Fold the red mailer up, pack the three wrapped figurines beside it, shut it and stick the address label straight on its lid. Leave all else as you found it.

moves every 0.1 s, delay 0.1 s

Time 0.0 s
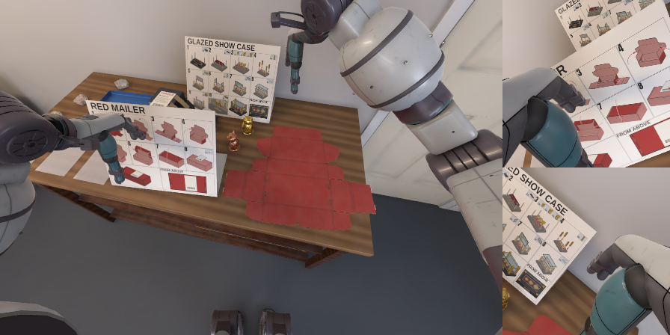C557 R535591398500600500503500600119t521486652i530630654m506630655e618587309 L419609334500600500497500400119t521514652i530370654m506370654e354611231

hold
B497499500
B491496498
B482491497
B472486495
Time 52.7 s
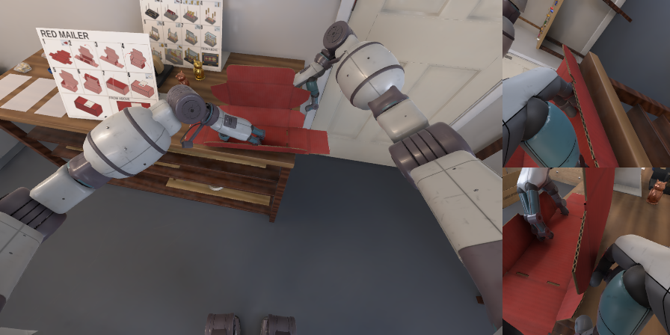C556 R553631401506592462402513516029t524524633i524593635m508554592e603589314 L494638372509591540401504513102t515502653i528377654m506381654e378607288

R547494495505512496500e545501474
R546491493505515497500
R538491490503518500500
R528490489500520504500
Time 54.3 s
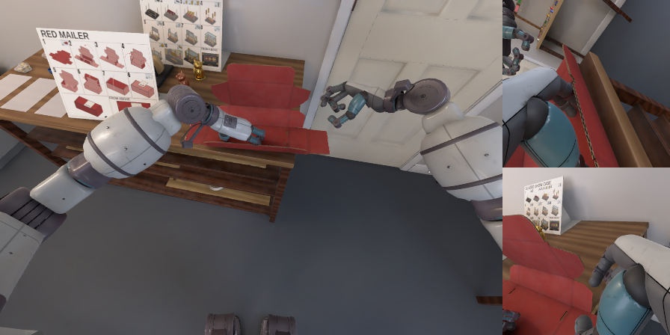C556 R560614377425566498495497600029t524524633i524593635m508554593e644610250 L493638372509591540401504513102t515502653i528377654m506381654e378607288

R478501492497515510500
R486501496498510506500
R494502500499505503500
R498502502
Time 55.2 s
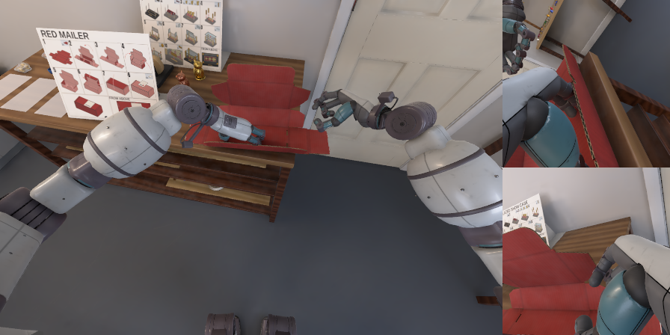C556 R553613375419557509511500599032t524522635i524596637m508554594e641615243 L493638372509591540401504513102t515502653i528377654m506381654e378607288

R500502502t499453511i503547502m497565546
Rt496443491i506550492m498589530
Rt497458484i506531491m500578509
Rt496477484i503518491
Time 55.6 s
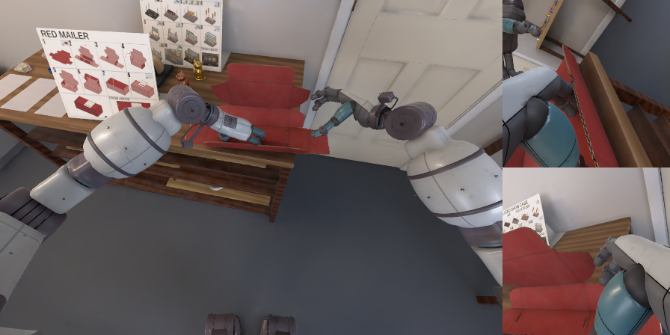C556 R553613375419557509511500599119t522465639i529653634m505639639e641615243 L494638372509591540401504513102t515502653i528377654m506381654e378607288

Rt500491492i501507496m500521493
Rt501498497
Rt502499498
hold
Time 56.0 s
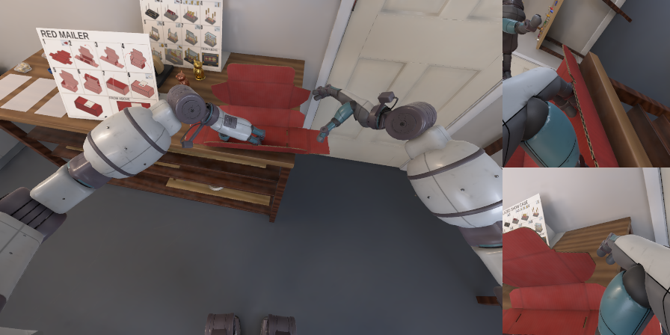C556 R553613374419557509511500599119t522455630i530660630m506659632e641615243 L493638372509591540401504513102t515502653i528377654m506381654e378607288

R500503502t500500499
R500507503m500501500
R500514503
R500524504
R499532505
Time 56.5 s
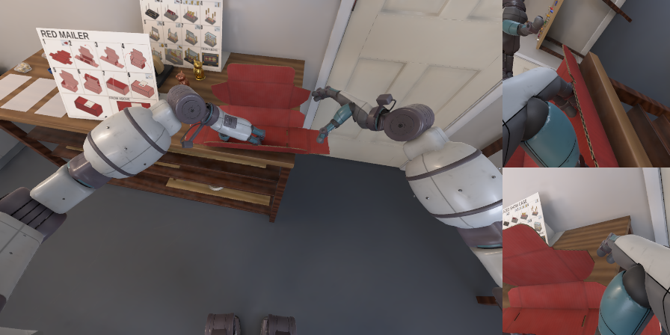C556 R553617375419557509511500599119t521456630i530660630m506660632e640617242 L494638372509591540401504513102t515502653i528377654m506381654e378607288

R498536505
R497537505
R495532504
R492524504
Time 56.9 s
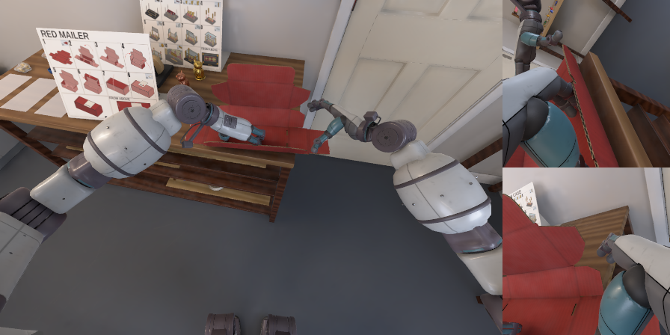C556 R552631376418557509511500599119t521456630i530660630m506661632e636621240 L493638372509591540401504513102t515502653i528377654m506381654e378607288

R491516504
R492509503
hold
R498503502
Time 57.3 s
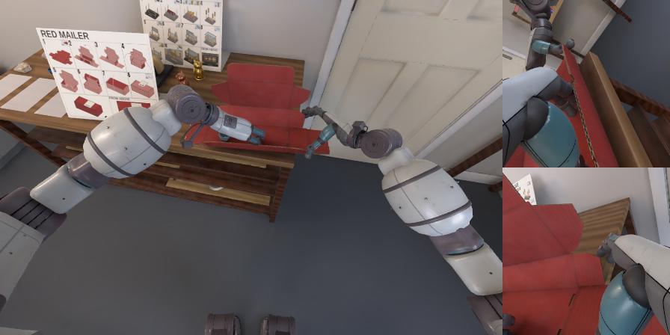C556 R549636377418557508511500599119t520455629i530660630m506661632e634623241 L493638372509591540401504513102t515502653i528378655m506381654e377607288

hold
Rt502501501
R499502503t502502502i500499502m500498502
Rt501506505i500495505m500494505
R500501503t501508509i500492508m500491508
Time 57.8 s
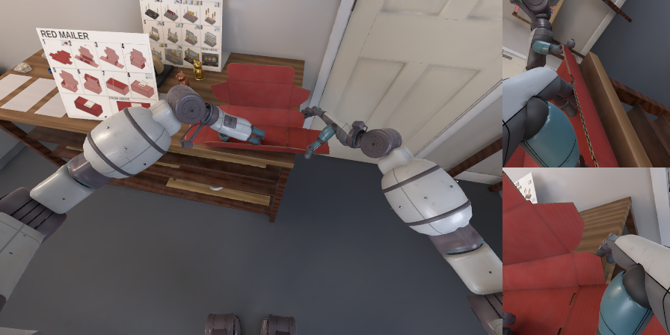C556 R549637377418557508510500600119t520455630i530658632m506658634e633623241 L493638372509591540401504513102t515502653i528378655m506381654e377607288

R500501502t501513511i500490509m500490509
R500501502i500489509m500489509
R499501502t502510507i500488509m500489509
R499500502t501510507i500500499m500489508
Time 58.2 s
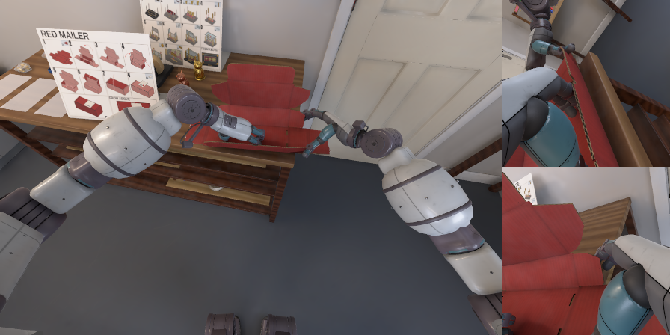C556 R549636377418557509510500599119t520466639i530647643m506645645e634623241 L493638372509591540401504513102t515502653i528378655m506381654e377607288

R498501502t501507506i500503497m500489508
R498501502t501496498m500488507
R499500503t501491492m500488504
R499499503m500488502
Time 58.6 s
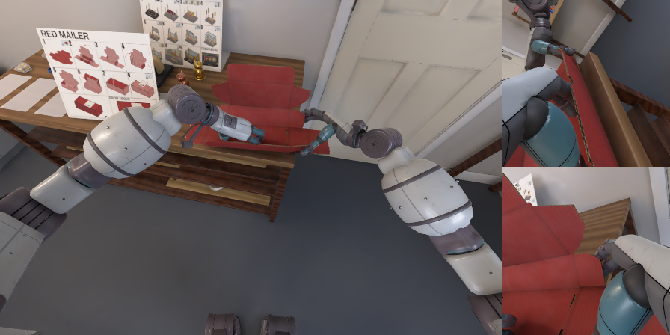C556 R549636377419557509511500599119t521466640i530650640m506631654e633623241 L494638372509591540401504513102t515502653i528377654m506381654e378607288

R499499502t501497496m500489500
R499499502t501500500i500499500m500499500
Rt502507505i500495502m500499500
R499499502t502514509i500490505m500497501
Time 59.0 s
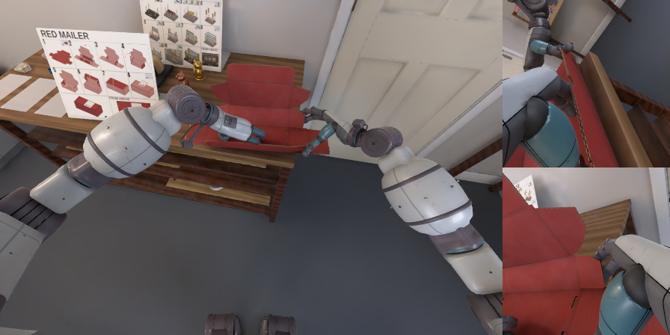C556 R548635377419557509511500599119t520463637i530649640m506625654e633623241 L493638372509591540401504513102t515502653i528377655m506381654e378607288

Rt502519511i500486506m500492501
R500499502m501491501
Rt500513504i500486506m501487499
R500500502t500513503i500490506m500488499
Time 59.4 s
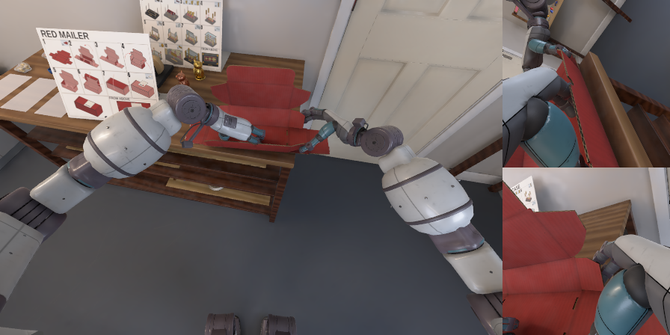C556 R548634377419557509511500599119t521481648i530634647m506616655e634623241 L494638372509591540401504513102t515502653i528377655m506381654e378607288

R500500502t499512503i500490506m500490499
R500500502t499513503i500490505m500491499
R500500502t500512503i500489505m500492500
R499500502t500518505i500484506m500487499
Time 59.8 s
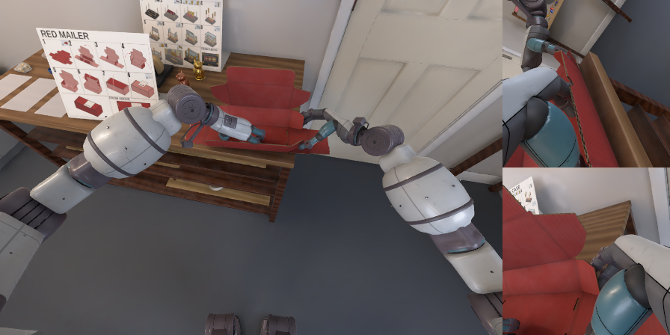C556 R548633377419557509511500599099t519494651i529623654m506604654e634623242 L493638372509591540401504513102t515502653i528377655m506381654e378607288

R498500501t500515505
R497501501t501523502i500478500m500485498
R496502501
R496502501t501513500i500489499m500494500
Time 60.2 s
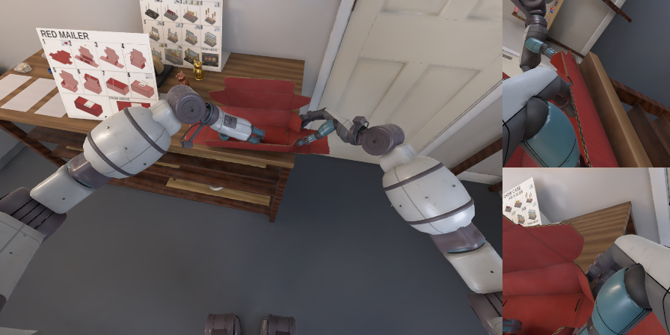C556 R547632377419557509511500599059t519516655i529602656m506588653e633623242 L493638372509591540401504513102t515502653i528377655m506381654e378607288

R497501501t502507499i500497499m500495500
R497501501t502505498i501496498m500492500
R496502501t502503498i501494498m500491500
R496501501i501493499m500489501
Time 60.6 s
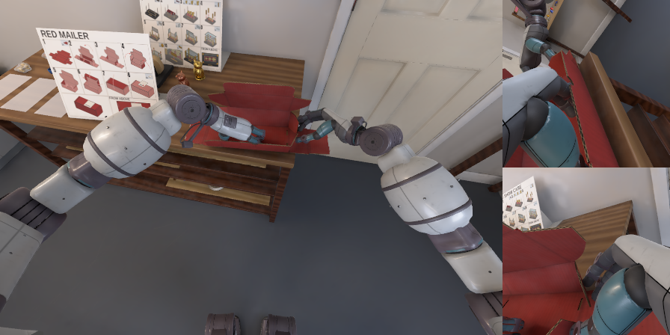C556 R546632376419557509511500599047t521522653i529599654m506580653e633624242 L493638372509591540401504513102t515502653i528378655m506381654e378607288

R495501501t501493500i500505500m500526502
R495501501t501491500i500508500m500530501
R495501502500500499500t501490500i500509500
R494501502t501493500i500505500
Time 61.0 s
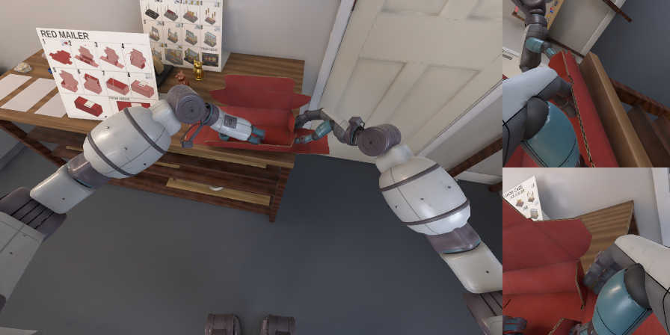C556 R545632376419558510512500599070t521515653i529605654m506605654e632624242 L493638372509591540401504513102t515502653i528378655m506381654e377607288

R493501502499500498500t501495500m500503500
R494502502
R493502503499499499500t501497500i501501500
R492502503500499498500
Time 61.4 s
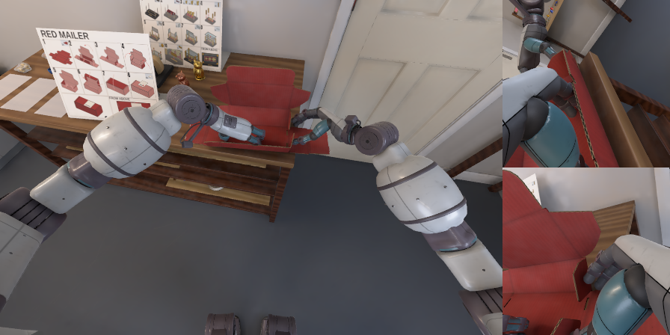C556 R543632376420560509511500599077t520510653i529607654m506608654e631625244 L493638372509591540401504513102t515502653i528378655m506381654e377607288

R490502503500500497500
R487501503499500497500
R486501503499500496500
R486501503499500496500m500501500
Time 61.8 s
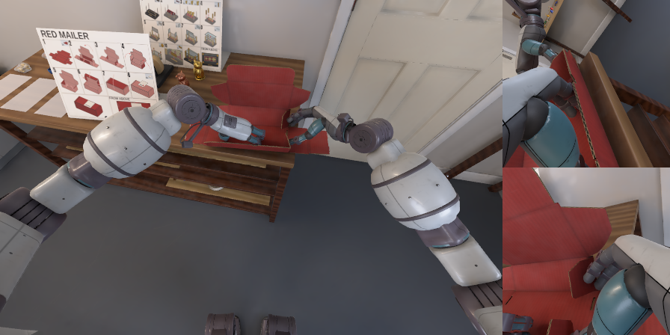C556 R538632377423564508511500599079t520509653i530608654m506608654e629626247 L493638372509591540401504513102t515502653i528378655m506381654e378607288

R486502503499500496500
R486503503500500497500i500501500
R487503502500500497500
R488503502499500497500t501499500
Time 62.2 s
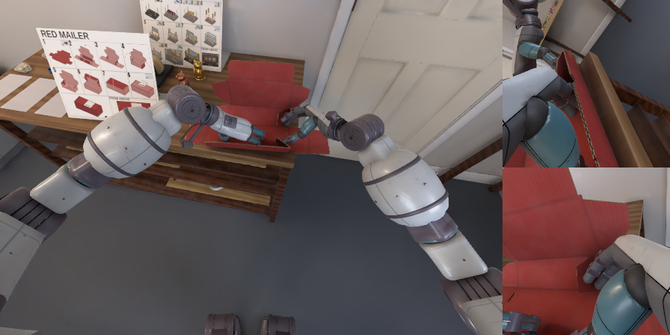C556 R533632377427567508511500599079t520509653i530608654m506609654e625627250 L493638372509591540401504513102t515502653i528378655m506381654e378607288

R488503502499500496500
R489504502499500496500
R492503502
hold
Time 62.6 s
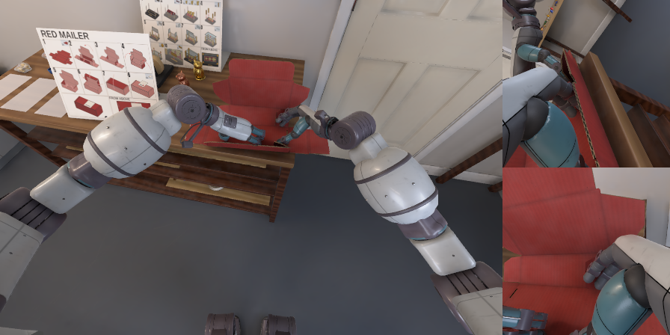C556 R529632377430571508511500599079t521509653i530608654m506608654e622629253 L494638372509591540401504513102t515502653i528377654m506381654e378607288

R499502502
hold
R500502502
R504501502500500501500
R509501502500500502500t500497500i500501500m500502500
R518500501500500503500i500502500m500503500
